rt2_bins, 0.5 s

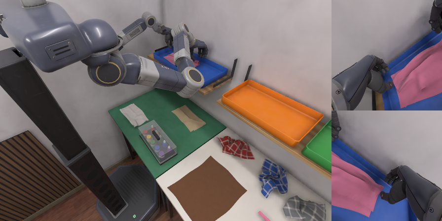R 672 -143 445, 18 -2 -98, 98 -13 18, 32, tips 15 23 124, 21 70 125, 4 70 125, -12 70 121, -27 73 110. L 708 71 451, 17 -5 -98, -95 26 -18, 32, tips 15 -23 124, 21 -70 125, 4 -70 125, -13 -71 121, -27 -73 110. Base. Camera -118 -653 915, 50 51 -69, 67 -74 -6

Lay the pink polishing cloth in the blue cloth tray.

0 125 133 127 128 123 130 171 128 128 128 128 128 128 128 128 128 128 128 128 128 128 128 106 139 147 126 118 128 171 128 128 128 128 128 128 128 128 128 128 128 128 128 128 128 128 128 128
